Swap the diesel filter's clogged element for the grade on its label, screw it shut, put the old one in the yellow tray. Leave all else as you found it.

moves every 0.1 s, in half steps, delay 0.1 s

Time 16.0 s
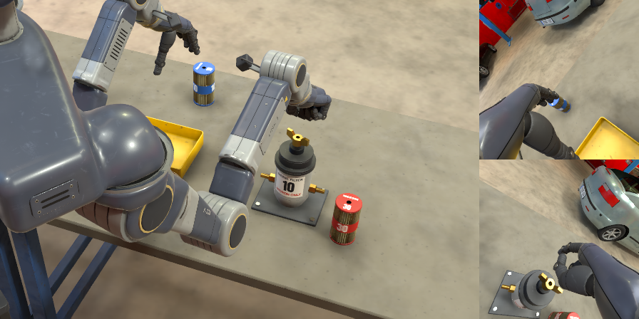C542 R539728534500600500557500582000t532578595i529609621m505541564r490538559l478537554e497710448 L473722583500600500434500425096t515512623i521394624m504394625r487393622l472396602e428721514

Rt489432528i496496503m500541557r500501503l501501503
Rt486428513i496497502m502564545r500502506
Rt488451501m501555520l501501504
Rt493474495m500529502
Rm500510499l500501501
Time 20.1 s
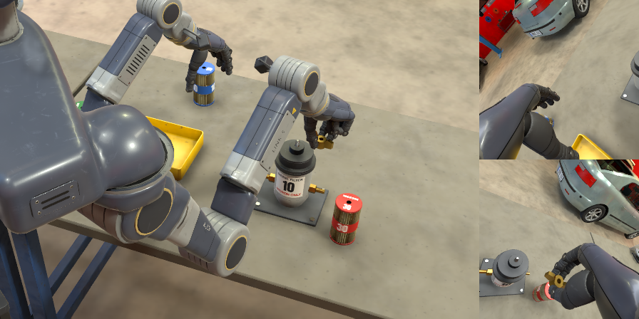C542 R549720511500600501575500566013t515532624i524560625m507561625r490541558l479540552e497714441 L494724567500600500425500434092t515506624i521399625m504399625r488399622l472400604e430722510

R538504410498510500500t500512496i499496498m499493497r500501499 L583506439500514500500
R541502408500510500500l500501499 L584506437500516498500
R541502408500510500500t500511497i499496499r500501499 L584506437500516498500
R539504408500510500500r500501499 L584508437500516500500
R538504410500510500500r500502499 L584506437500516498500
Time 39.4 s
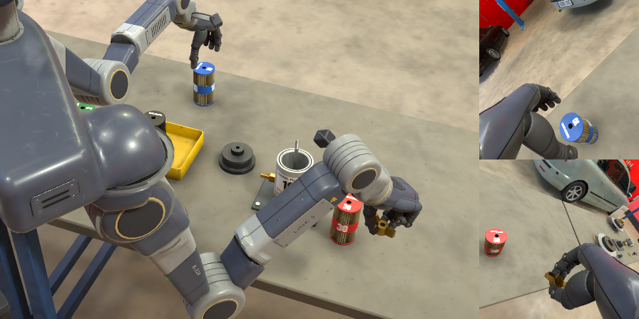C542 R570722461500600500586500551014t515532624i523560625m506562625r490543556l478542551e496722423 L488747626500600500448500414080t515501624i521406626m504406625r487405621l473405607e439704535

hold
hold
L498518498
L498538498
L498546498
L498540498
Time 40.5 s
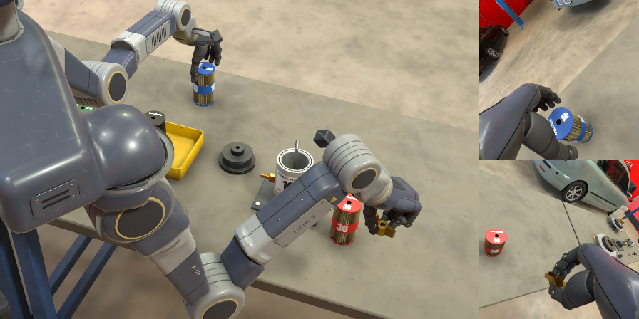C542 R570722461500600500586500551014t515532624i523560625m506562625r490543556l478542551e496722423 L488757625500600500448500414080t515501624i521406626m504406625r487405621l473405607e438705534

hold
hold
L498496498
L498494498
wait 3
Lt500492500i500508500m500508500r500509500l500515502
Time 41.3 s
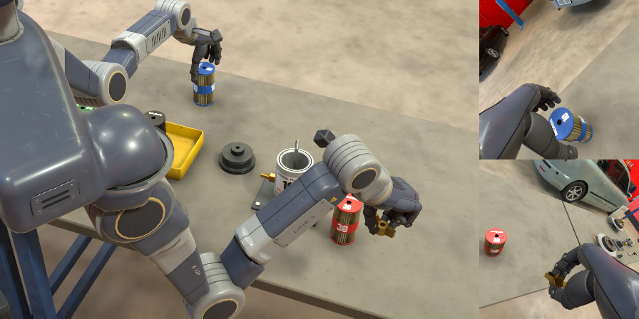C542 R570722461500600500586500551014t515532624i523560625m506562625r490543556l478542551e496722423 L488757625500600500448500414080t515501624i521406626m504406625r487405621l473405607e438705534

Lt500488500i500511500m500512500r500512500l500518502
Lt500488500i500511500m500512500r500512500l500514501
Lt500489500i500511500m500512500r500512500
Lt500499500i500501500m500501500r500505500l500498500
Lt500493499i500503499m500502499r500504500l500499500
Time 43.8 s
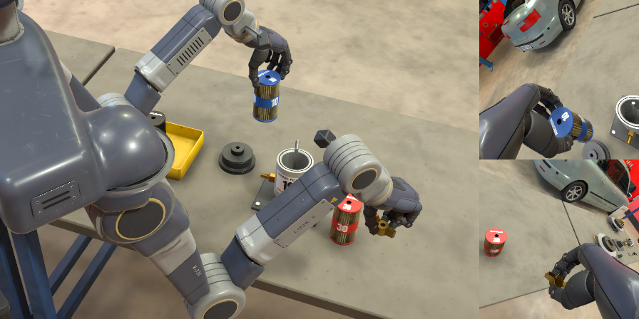C542 R570722461500600500586500551014t515532624i523560625m506562625r490543556l478542551e496722423 L525717559500600501417501444049t515484624i521421625m504420625r487428622l472425609e449711512

L552460412500518500500
L550462412500518500500
L544470423500514500500
L532490439500510500500
L520502463498508500500
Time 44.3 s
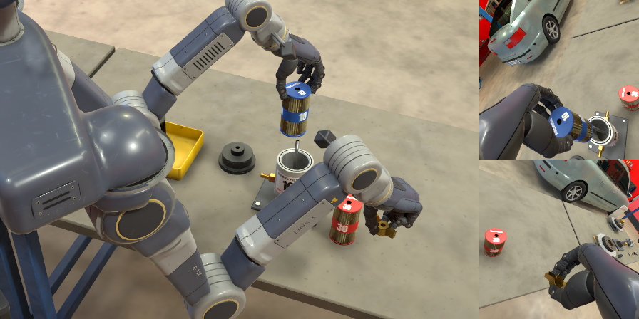C542 R570722460500600500586500551014t515532624i523560625m506562625r490543556l478542551e496722423 L538708537500600501410500457049t515484624i521421625m504420625r487428622l473425609e457706507

L507502485498504498500
hold
hold
hold
hold
hold
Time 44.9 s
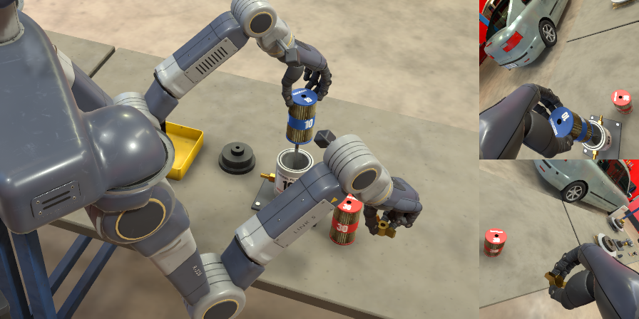C542 R570722461500600500586500551014t515532624i523560625m506562625r490543556l478542551e496722423 L540709533501600500409501459049t515484624i521421625m504420625r487428622l472425609e458705505

L496498501
hold
L496498501
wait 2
L494506499
L494516501
L496520501
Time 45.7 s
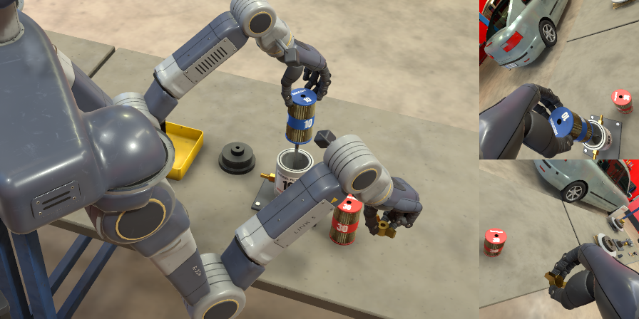C542 R570722461500600500586500551014t515532624i523560625m506562625r490543556l478542551e496722423 L539709534500600500409501459049t515484624i521421625m504420625r487428622l472425609e457706505

L496524499
L498538500
L498552500
L496566499
L496574499
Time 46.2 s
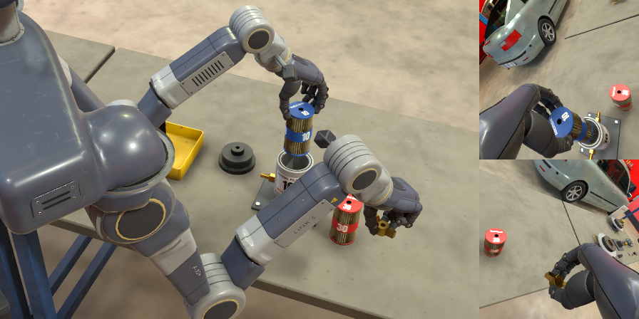C542 R570722461500600500586500551014t515532624i523560625m506562625r490543556l478542551e496722423 L539719534500600500409500459049t515484624i521421625m504420625r487428622l472425609e453710504

L498578500
L498578500
L498572500
L498564500
L496546499
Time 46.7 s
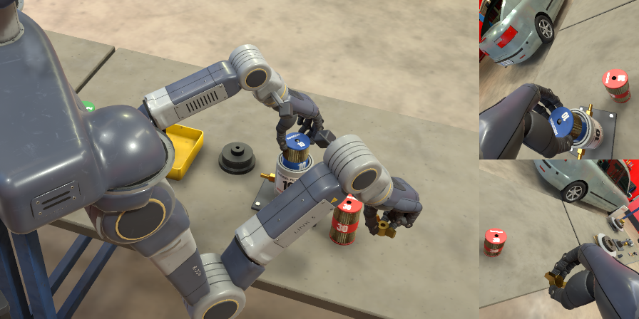C542 R570722461500600500586500551014t515532624i523560625m506562625r490543556l478542551e496722423 L539738534500600500409500459049t515484624i521421625m504420625r487428622l472425609e445716502

Ri500496499m500493497 L496526499
L498510500
hold
hold
hold
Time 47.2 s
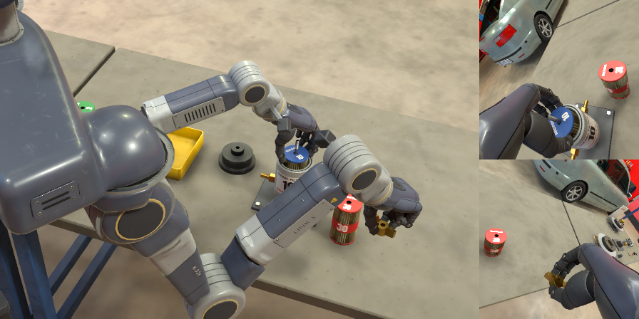C542 R570722460500600500586500551014t515532624i524560625m507562625r490543556l478542551e496722423 L539747534501600500409501459049t516484624i522421625m504420625r487428622l472425609e443717501

Lt500490499i500506500m500505500
Lt500499500i500499500m500500501
Lt500501500i500498500m500498500r500498500l500498500
Lt500502500i500497500m500497500r500497500l500497500
Lt500503500i500497500m500496499r500495500l500495500
Lt500509500i500493500m500493500r500488500l500489500
Lt500516500i500486500m500486500r500480500l500481497
Lt500518500i499484500m500485500l500482495
Lt500512500r500487500l500489496
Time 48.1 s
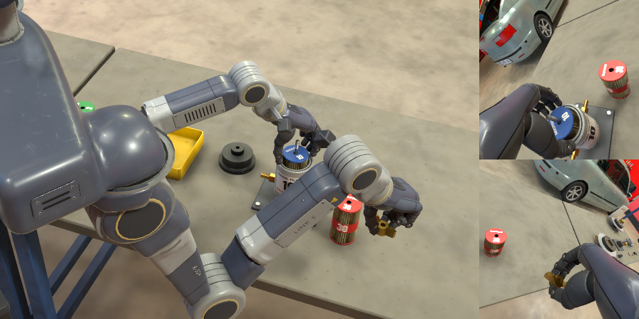C542 R570722461500600500586500551014t515532624i524560625m507562625r490543556l478542551e496722423 L539747534500600500409500459070t515495624i522410626m504410626r487414622l472411609e443717501

Lr500492500l500495498
hold
hold
L496482499
L496450501
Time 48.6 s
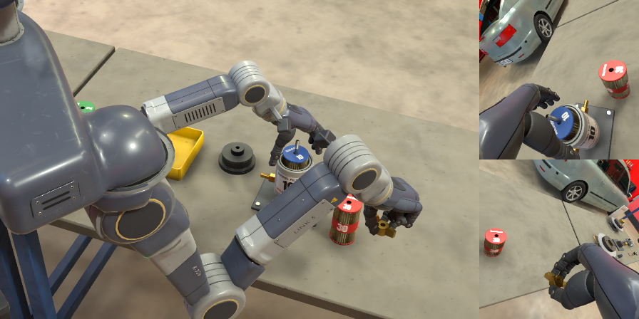C542 R570722461500600500586500551014t515532624i524560625m507562625r490543556l478542551e496722423 L539747534501600500409501459092t515507624i521399625m504400625r487399622l472399604e443717501

L483446515
L458476537
L441512554
L435538561
L435552561
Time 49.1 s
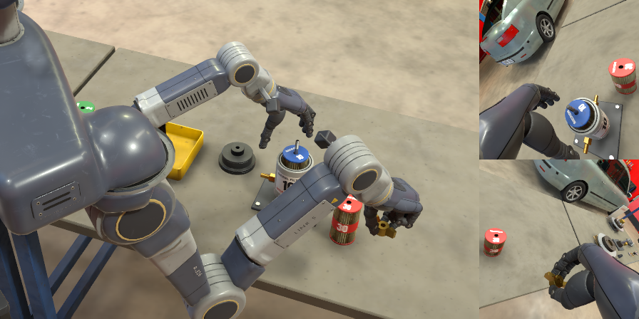C542 R570722460500600500586500551014t515532624i524560625m507562625r490543556l478542551e496722423 L532740541501600500409501459092t515507624i521399625m504400625r487399622l472400604e441718503

L437556559
L438556557500502500500
L438556557
L442550554
L450540545
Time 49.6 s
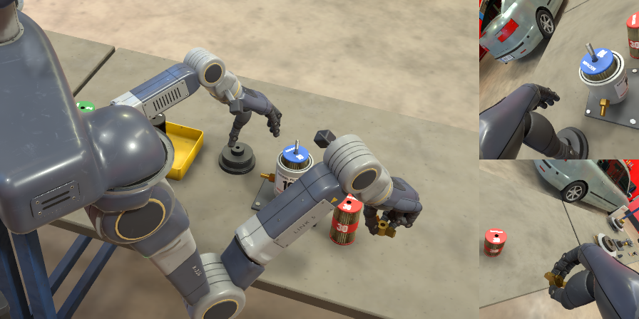C542 R570722461500600500586500551014t515532624i524560625m507562625r490543556l478542551e496722423 L516755557501600500408500460092t515507624i521399625m504400625r487399622l472400604e430723504

L466528528
L486512511
L496502501
Rt502511497
hold
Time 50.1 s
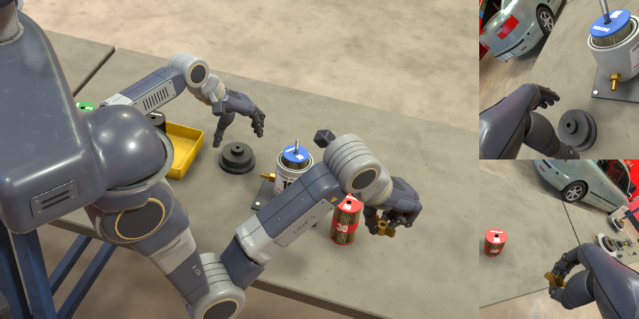C542 R570722461500600500586500551014t515532624i524560625m507562625r490543556l478542551e496722423 L509762564501600500409501460092t515507624i521399625m504400625r487399622l472400604e427724505

hold
hold
L500498498
hold
hold
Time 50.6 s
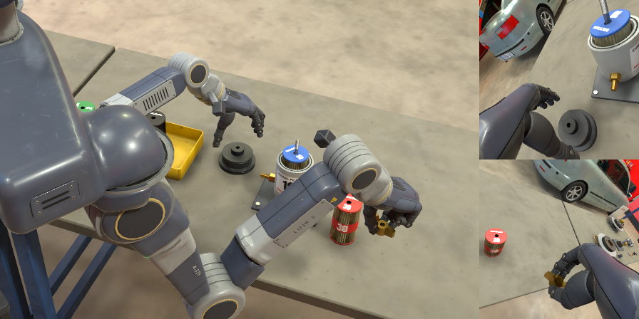C542 R570722461500600500586500551014t516532624i524560625m507561625r490543556l478542551e496722423 L509762564501600500409501460092t515507624i521399625m504400625r487399622l472400604e427724505

hold
L498524500
L500550500500500502500
L498560498
L500552500
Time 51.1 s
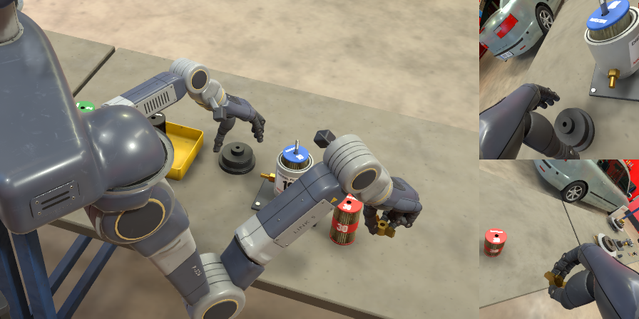C542 R570722461500600500586500551014t516532624i524560625m507561625r490543556l478542551e496722423 L509767564500600500409500460092t515507624i521399625m504400625r487399622l472400604e427724505

L498532500
L498510500
hold
L498498498
Lt500496500i500504500m500504500r500503500l500503502
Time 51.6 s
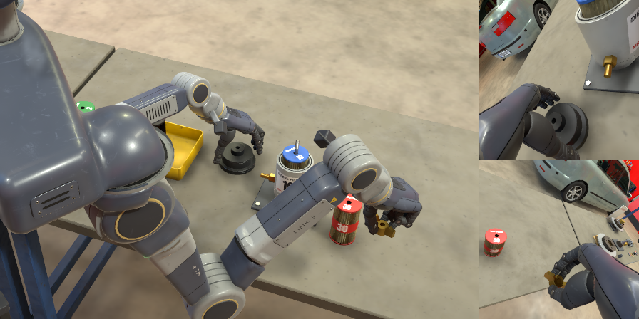C542 R570722461500600500586500551014t516532624i524560625m507561625r490543556l478542551e496722423 L509775564500600500409500460092t515507624i521399625m504400625r487399622l472400604e427724505

Lt500488500i500512500m500512500r500511500l500510504
Li500511500m500512500r500511500
Lt500490500i500511500m500511500r500511500l500507503
Lt500498500i500501500m500501500r500507500l500505501
Lt500491500i500503500m500501499
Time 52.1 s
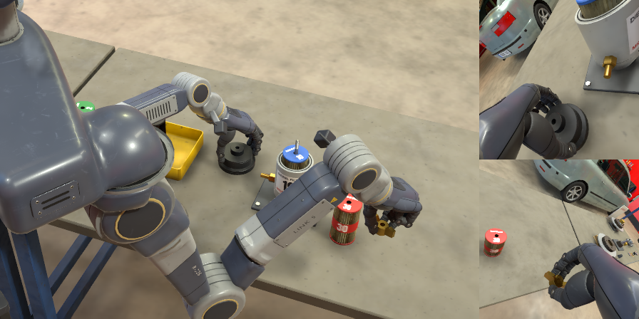C542 R570722461500600500586500551014t516532624i524560625m507561625r490543556l478542551e496722423 L510775564500600500409500460068t515496625i521412626m504412625r487413622l472410609e427724505

Lt500482499i500506500m500503499
Lt501478499i500510500m500505500
L498492500t501481499m500507500
L500466498t501479498i499514499m501511499r500503500l500504500e509498496
L503434496t500480498
L511412488
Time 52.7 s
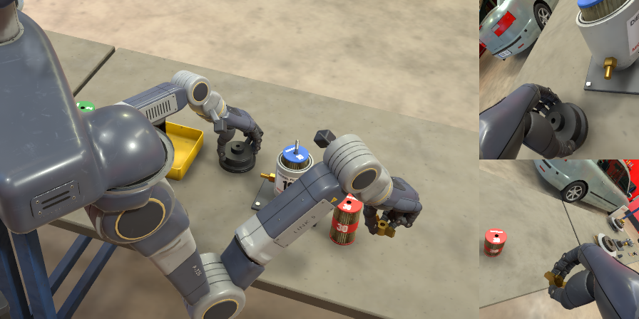C542 R570722461500600500586500551014t516532624i524560625m507561625r490543556l478542551e496722423 L510772564499600500409499460065t516492625i521412625m504411625r487416622l472414609e427724504

L519406477
L531410467t500478498i500512500m500509499r500503499
L540418461
L543422456500500500500
L544422454
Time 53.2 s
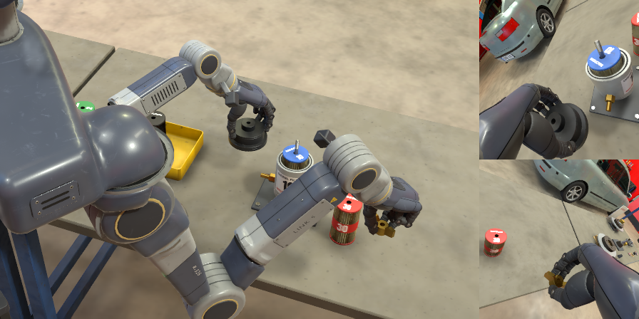C542 R570722461500600500586500551014t516532624i524560625m507561625r490543556l478542551e496722423 L516749557500600500409500460065t516493625i521413625m504412625r487418621l472417609e433722505

L544422454
Rt500511497 L546422454
L546424454
L546426452
L549434448500498500500
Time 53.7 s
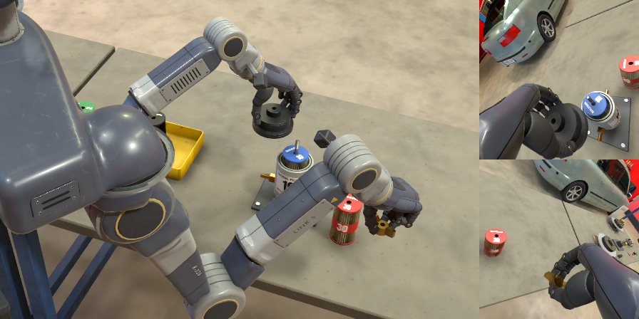C542 R570722461500600500586500551014t516532624i524560625m507561625r490543556l478542551e496722423 L529729545500600500409500459065t516493625i522413626m503412625r487418621l472417609e444716506

L549452448
L537506458
L521560476
L508578489
L500564498
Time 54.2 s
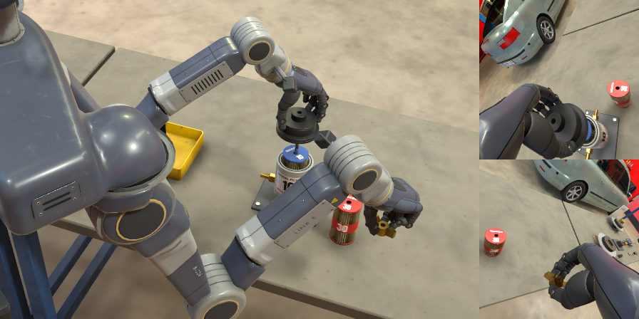C542 R570722460500600500586500551014t516532624i524560625m507561625r490543556l478542551e496722423 L540726533499600500409499459065t516493625i522413626m503412625r487418621l472417609e451712503

L496536501
hold
hold
hold
hold
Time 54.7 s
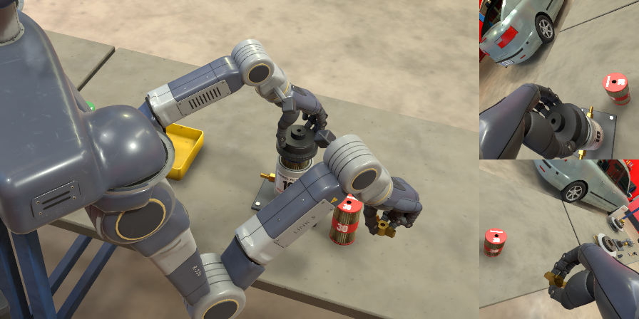C542 R570722461500600500586500551014t516532624i524560625m507561625r490543556l478542551e496722423 L540735533500600500409500459065t516493625i522413626m503412625r487418621l472417609e448714502

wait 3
L496506499
L496514501i498512499m501509499r501502500
L498518502
L498520500
L498528500
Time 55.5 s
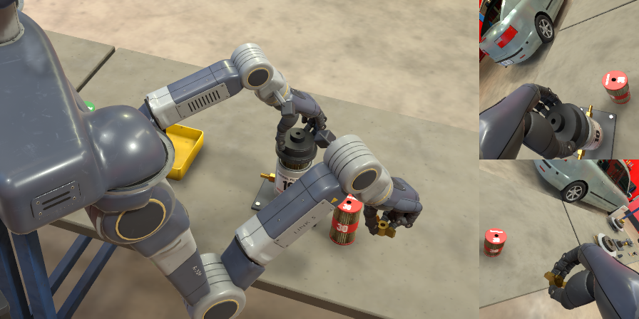C542 R570722461500600500586500551014t516532624i524560625m507561625r490543556l478542551e496722423 L540737533500600500409500459065t516493625i521413625m504412625r487418621l472417609e447715502

L498532500
L496528499
L496518499
L498508500
hold
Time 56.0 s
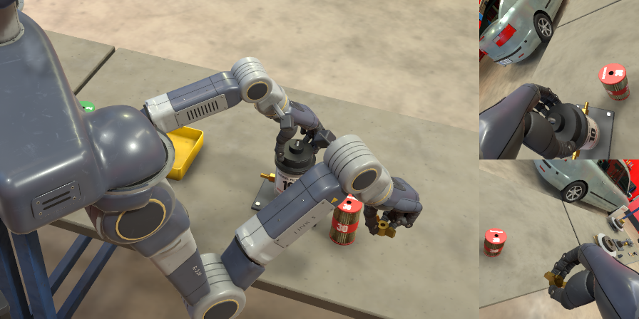C542 R570722461500600500586500551014t516532624i524560625m507561625r490543556l478542551e496722423 L540745533500600500409500459065t516493625i521413625m504412625r487418621l472417609e444717501

hold
Lt499489500i499506500m501504500r500501500
Lt500501500i500501500m500501500r500501500
Lt500501500i500498500m500499500r500498500l500498500
Lt500502500i500497500m500497500r500497500l500497500
Lt500503500i500496500m500496500r500495500l500495500
Lt500507500i500492500m500492500r500488500l500490498
Lt500514499i500487500m500486500r500482500l500483494
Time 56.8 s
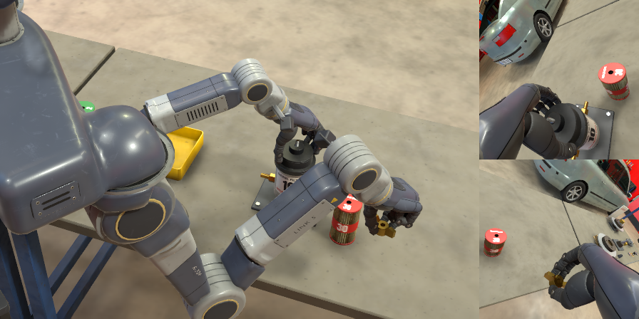C542 R570722461500600500586500551014t516532624i524560625m507561625r490543556l478542551e496722423 L540746533500600500409500459072t516497625i521410625m504409625r487415621l472413609e444717501

Li500491500r500487500
Li500496500r500492500
Li500498500r500496500
hold
hold
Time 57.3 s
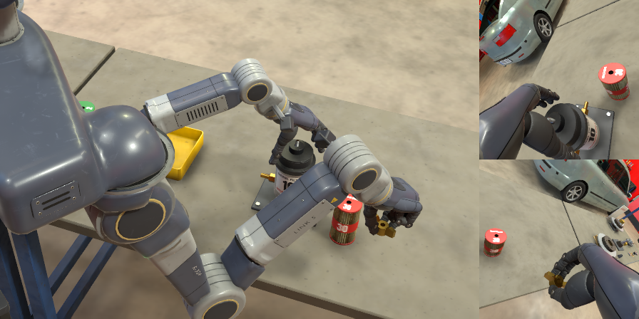C542 R570722461500600500586500551014t516532624i524560625m507561625r490543556l478542551e496722423 L540745533500600500409500459096t516511624i521397625m504396625r487396622l472397603e444717501

L496482499
L496448499
R489498516500498500500 L486424507500498498500
R476496548500492500500 L467422524500494500500
R463496576500488500500 L443440540500490500500
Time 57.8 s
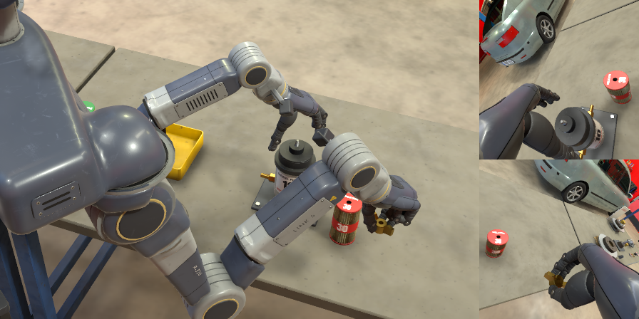C542 R570722462500600500586500551014t516532624i524560625m507561625r490543556l478542551e496722423 L539736534500600500409501458096t516511624i521398626m504396625r487395622l472397603e446715502

R456496591500484500500 L424466552500488500500
R452496599500484498500 L413486560500486502500
R454496599500484498500 L413490560500486500500
R454496597500482500500 L413490558500486500500
R454496597500482500500t501512496i499495498 L413490558500484502500
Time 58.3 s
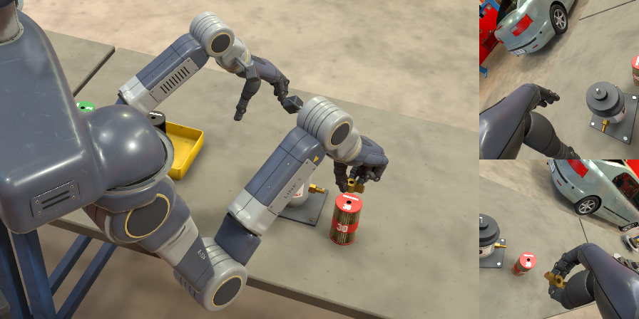C542 R558722489500600500577500564014t516532624i524560625m507561625r490543556l478542551e496720429 L518727550501600501415501447096t516511624i521398626m504395625r487395622l472397603e440719505

R454496597502484500500 L415490559500484502500
R454498597502484500500 L415490559500486500500
R452498597500484500500t501514496i499494498m499492497 L415492559500486500500
R452496597500484500500t501515495m499491497 L415490559500484500500e490502508
R455502595502484498500t501516495i498493498 L413490558500484502500
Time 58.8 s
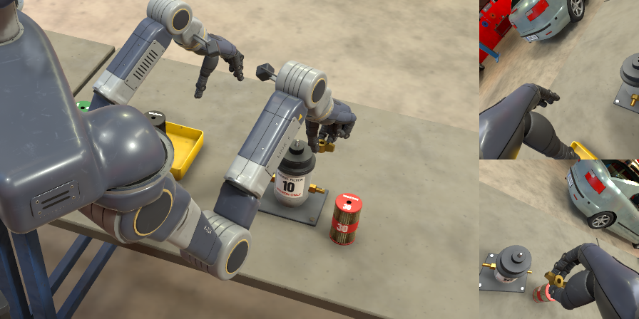C542 R548722513500600499567501574013t516532624i524559625m507561625r490543556l478542551e498715440 L498725565501600500423501436096t516511624i521398626m504395625r487395622l472397603e433721507

R457516592502484498500 L413490558500486502500
R466534569502486500500 L422490554500486500500
R480552537 L434492544500488500500
R494548511 L456492528500492500500
R500524498 L480494510
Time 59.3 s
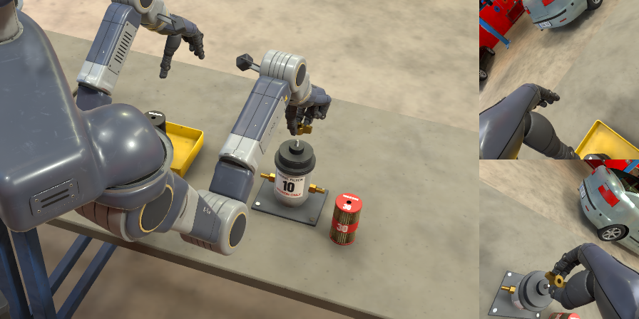C542 R539730535500600499557501582013t516532624i523559625m506561626r490543556l478542551e497710448 L475723582500600500433500426096t516511624i521398626m504395625r487395622l472397603e431721511

R501504494
Rt500511497i499496498m500493497
hold
hold
Ri500496499
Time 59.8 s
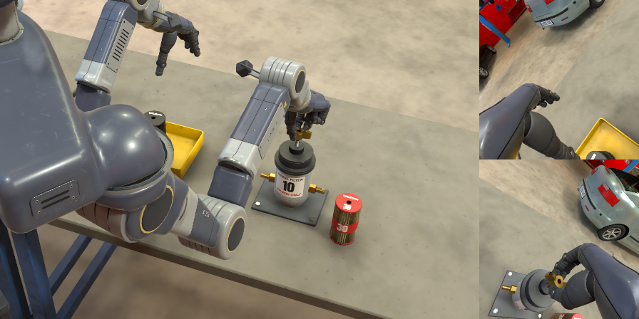C542 R539732535500600500557500582013t515532624i523560624m506561626r490543556l478542551e496711447 L474722583500600500433500426096t516511624i521398626m504395625r487395622l472397603e431721512

R501498496 L503498495
hold
R501498496
hold
L498500498
R498500498
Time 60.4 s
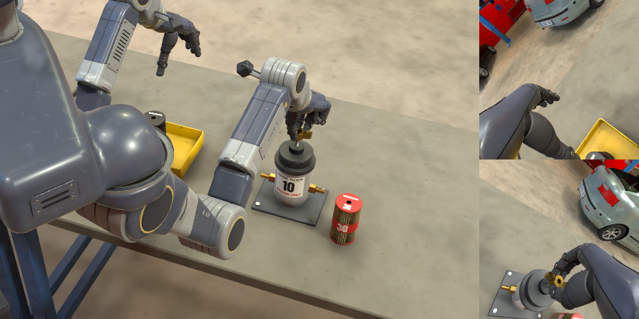C542 R539732535500600500557500582013t515532624i524559625m507561626r490543556l478542551e496711447 L475722582500600500433500426096t516511624i521398626m504395625r487395622l472397603e431721512

R499504496
R499510496
R499512496
R499514496
R498514498
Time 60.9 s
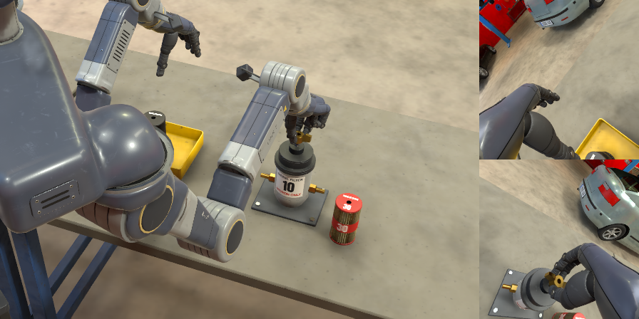C542 R539734534500600500557500582013t515532624i524559625m507561626r490543556l478542551e496712446 L475722582500600500433500426096t516511624i521398626m504395625r487395622l472397603e431721512

R498512498
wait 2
Rt501509498i499497499m499494498
Rt500503499i500499499m500498499
Rt500499500i500501500m500501500
Rt500498500i500502500m500502500
Rt500497500i500503500m500503500
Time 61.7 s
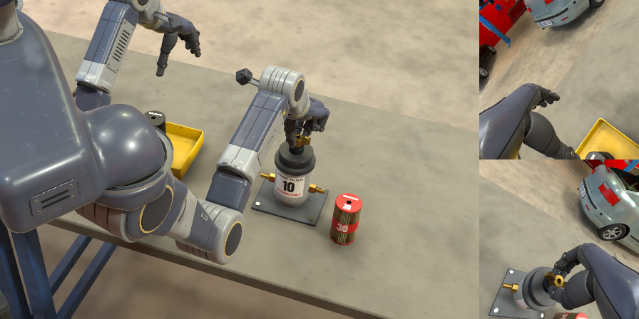C542 R539736534500600500557500582015t516531624i524560625m506562626r490543556l478542551e495713445 L474722582500600500433500426096t516511624i521398626m504395625r487395622l472397603e431721512

Rt500496500i500504500m500504500
Rt500490500i500511501m500511500r500498504l500498504
R500498498m500509500l500499503
Ri500507500r500498507l501498506
Rr500499504
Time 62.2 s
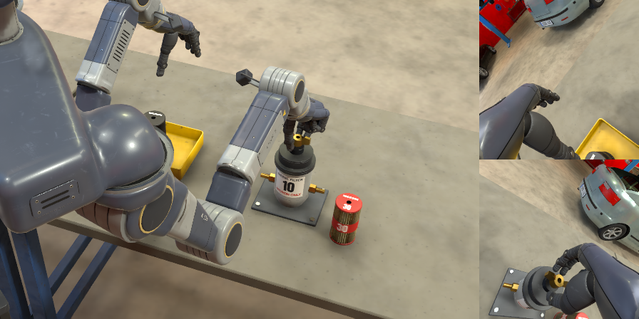C542 R539737534500600500557500582035t515522624i524571626m506572626r490542559l478540554e495713445 L475722582500600500433500426096t516511624i521398626m504395625r487395622l472397603e431721512

Rr500500504l500500503
Rr500500502l500500502
R498494498r500500502l500500502
R498474498
R499452494498500500500r500499501
R501450472493498505500r500499501
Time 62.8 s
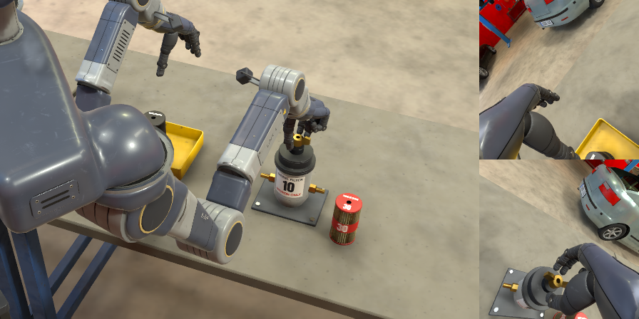C542 R539735534500600500557500582039t515520624i524573625m506574626r490541565l479539559e496712446 L475722582500600500433500426096t516511624i521398626m504395625r487395622l472397603e431721512

R502462447486498509500
R503476444484500509500
R501486451486500509500
R502494470
hold
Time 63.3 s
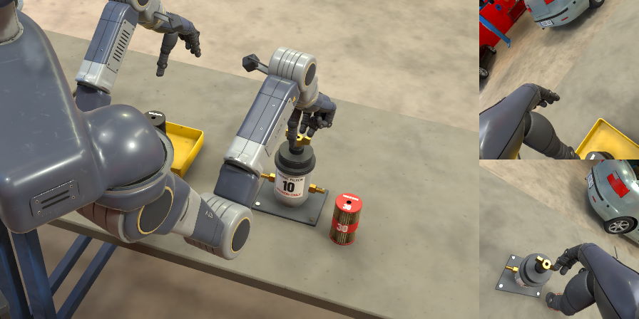C542 R539726524494599491557511582039t515520624i524573625m506574626r490540566l479539559e499710446 L475722582500600500433500426096t516511624i521398626m504395625r487395622l472397603e431721512

R498498498498500500500
hold
Ri500501500
Rt515505501i500512501m500505501r500500501
Rt540527493i501530498m500526503r499500516l500499506
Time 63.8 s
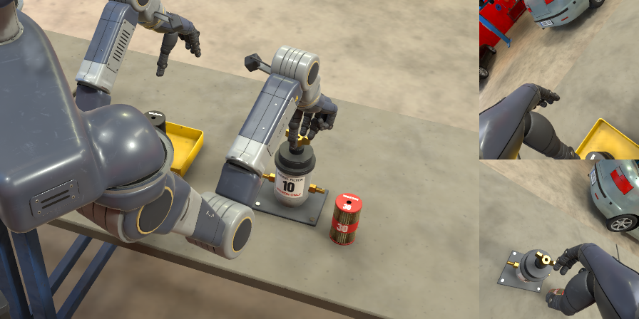C542 R539725522492599488556514581039t515520624i524573625m506574626r490540566l479539559e499710446 L475722582500600500433500426096t516511624i521398626m504395625r487395622l472397603e431721512

Rt550548477i502551485m499549497r496526548l497508530
Rt535562461i502554473m498563482r493577547l487542544 L498498498
Rt498562455i501535479m498552473r493597516l478576522
Rt486540469i500513490r496573487l482569498
Rt491516487i500505495m500507494l493534488
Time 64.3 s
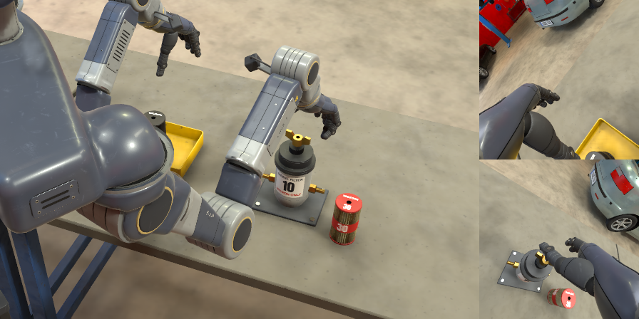C542 R539725522492599488556514581040t570585588i526637603m505643612r483610620l465580605e499710447 L474722582500600500433500426096t516511624i521398626m504395625r487395622l472397603e431721512

Rt497501500i501499501m500490509r500509492l499509493
Rt497492510i502489509m500445524r501478513l501495503
Rt489485516i503481515m500402499r505423511l508458512
Rt481481516i502479515m501407455r507401473l518426490
Rt479485511i501485509m502447442r506430444l518434460
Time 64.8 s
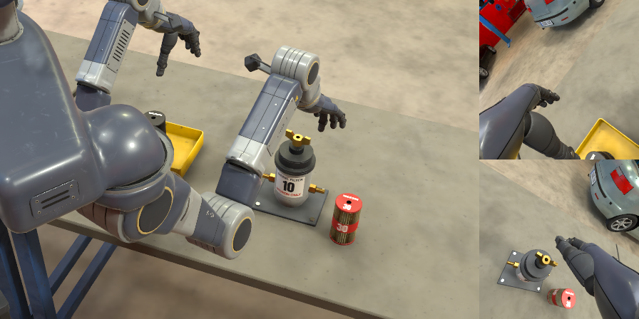C542 R539725522492599488556514581001t554595585i528629610m503592626r484608620l461602600e499710446 L474722582500600500433500426096t516511624i521398626m504395625r487395622l472397603e431721512

Rt486490505i500491505m501487463r503476447l516470452
Rt494497498i499492503m500499489l505496475
Rt499498500m500500494l499501492
R498502498t500498500m500501495l500500497
R498516500
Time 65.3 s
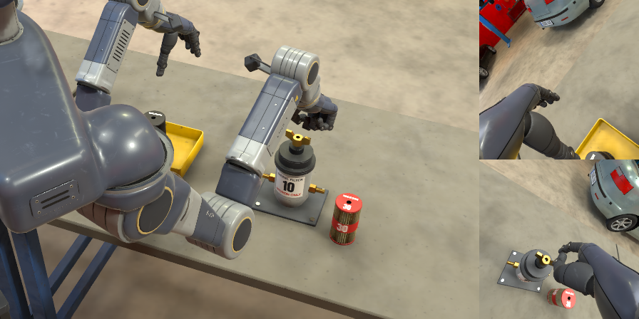C542 R539725522492599488556514581000t533580594i529610621m506539568r491538559l478537557e499710446 L474722582500600500433500426096t516511624i521398626m504395625r487395622l472397603e431721512

R498530502
R498536502t499500500
R499534496
R501520484
R503506472
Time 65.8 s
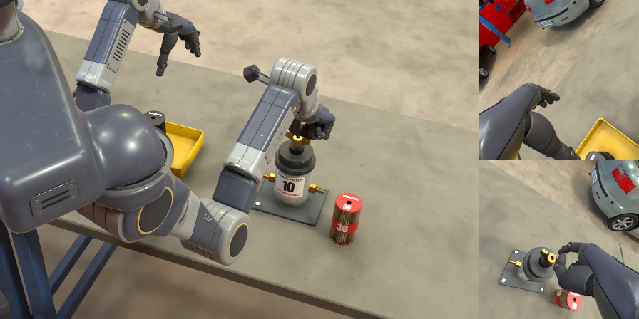C542 R539732523492599488556514581000t533578595i528610621m506540564r491538559l478537555e497712444 L474722582500600500433500426096t516511624i521398626m504395625r487395622l472397603e431721512

R495498462
R482498458
R461500468
R446500483i500498501
R445500512
